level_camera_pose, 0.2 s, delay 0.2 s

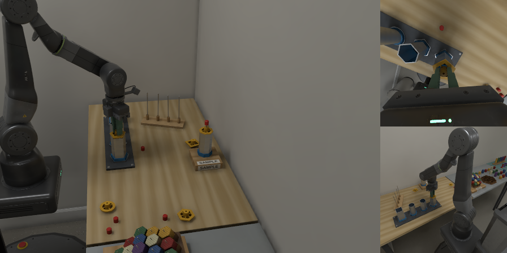R -249 734 1211, 0 100 0, 69 0 -73, 17. Base. Camera 1672, 2 50 86, 100 -4 0
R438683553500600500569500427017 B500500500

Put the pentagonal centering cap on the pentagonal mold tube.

R438685553500600500569500428028
